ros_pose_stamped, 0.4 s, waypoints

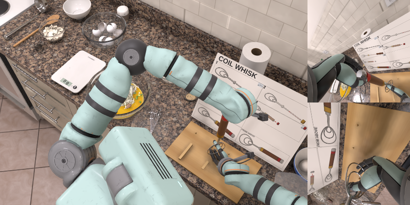R 451 3 83, 56 82 -11, -6 -9 -99, 42, tips 15 14 105, 19 72 106, 4 64 107. L 448 -10 335, 0 1 -100, -81 -58 0, 20, tips 13 -23 104, 17 -55 105, 3 -55 105. Base. Camera -136 -192 1197, 45 37 -81, 61 -79 -2
right_pose: {position: {x: 0.4514, y: 0.0031, z: 0.0831}, orientation: {x: -0.713, y: 0.219, z: -0.196, w: 0.637}}
right_gripper: {position: 0.0416}
right_thumb: {thumb_x: 0.0147, thumb_y: 0.0138, thumb_z: 0.1051}
right_index: {index_x: 0.0189, index_y: 0.0721, index_z: 0.1059}
right_middle: {middle_x: 0.0036, middle_y: 0.0640, middle_z: 0.1072}
left_pose: {position: {x: 0.4476, y: -0.0102, z: 0.3354}, orientation: {x: -0.890, y: 0.456, z: 0.000, w: 0.003}}
left_gripper: {position: 0.0196}
left_thumb: {thumb_x: 0.0134, thumb_y: -0.0230, thumb_z: 0.1042}
left_index: {index_x: 0.0174, index_y: -0.0551, index_z: 0.1051}
left_middle: {middle_x: 0.0031, middle_y: -0.0552, middle_z: 0.1049}
base: {forward: 0.0000, left: 0.0000, turn_left: 0.000}

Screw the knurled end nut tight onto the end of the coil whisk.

right_pose: {position: {x: 0.4516, y: 0.0056, z: 0.0834}, orientation: {x: -0.714, y: 0.219, z: -0.196, w: 0.635}}
right_gripper: {position: 0.0266}
right_thumb: {thumb_x: 0.0150, thumb_y: 0.0307, thumb_z: 0.1028}
right_index: {index_x: 0.0180, index_y: 0.0610, index_z: 0.1058}
right_middle: {middle_x: 0.0041, middle_y: 0.0549, middle_z: 0.1054}
left_pose: {position: {x: 0.4469, y: -0.0067, z: 0.3348}, orientation: {x: -0.609, y: 0.793, z: 0.000, w: -0.004}}
left_gripper: {position: 0.0038}
left_thumb: {thumb_x: 0.0137, thumb_y: -0.0335, thumb_z: 0.1013}
left_index: {index_x: 0.0174, index_y: -0.0461, index_z: 0.1031}
left_middle: {middle_x: 0.0041, middle_y: -0.0502, middle_z: 0.1039}
